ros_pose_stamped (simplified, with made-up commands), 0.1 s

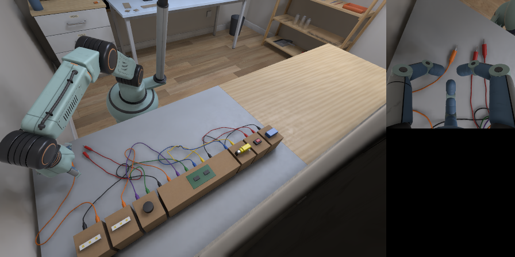R 381 -383 61, -41 -5 -91, 5 100 -8, 24, tips 0 -20 133, 17 10 132, -17 10 133. Base. Camera 841 -205 636, -50 39 -78, 56 83 6
pose: {position: {x: 0.3808, y: -0.3827, z: 0.0609}, orientation: {x: -0.035, y: -0.977, z: 0.035, w: 0.209}}
gripper: {position: 0.0243}
thumb: {thumb_x: 0.0000, thumb_y: -0.0202, thumb_z: 0.1326}
index: {index_x: 0.0173, index_y: 0.0100, index_z: 0.1325}
middle: {middle_x: -0.0173, middle_y: 0.0104, middle_z: 0.1329}
base: {forward: 0.0000, left: 0.0000, turn_left: 0.000}

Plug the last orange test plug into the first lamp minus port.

pose: {position: {x: 0.3813, y: -0.3818, z: 0.0579}, orientation: {x: 0.128, y: -0.968, z: -0.007, w: 0.214}}
gripper: {position: 0.0247}
thumb: {thumb_x: 0.0000, thumb_y: -0.0201, thumb_z: 0.1325}
index: {index_x: 0.0169, index_y: 0.0100, index_z: 0.1331}
middle: {middle_x: -0.0174, middle_y: 0.0107, middle_z: 0.1329}
base: {forward: 0.0001, left: 0.0001, turn_left: 0.000}
